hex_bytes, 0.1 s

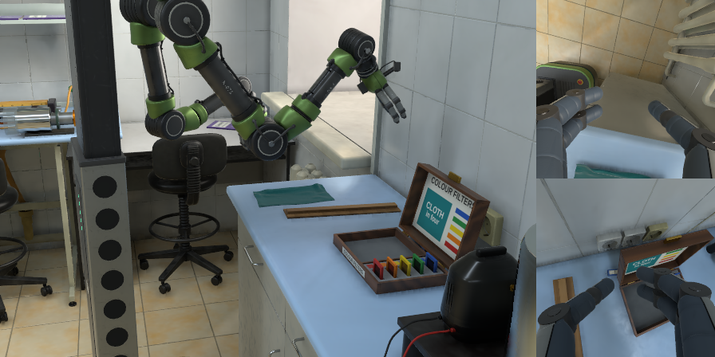R 361 408 1687, 57 80 -19, 1 -24 -97, 25, tips 0 -22 145, 12 20 147, -12 20 147. L -42 663 2251, -1 100 -1, 91 1 41, 52, tips 0 35 145, 12 -34 147, -12 -34 147. Base. Camera 759, 0 33 94, 100 -1 0

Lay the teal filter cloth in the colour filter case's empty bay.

800800800800800800CE780080080080080080080080080080080080080080080096B8008008008008008008008008007E369E7C7
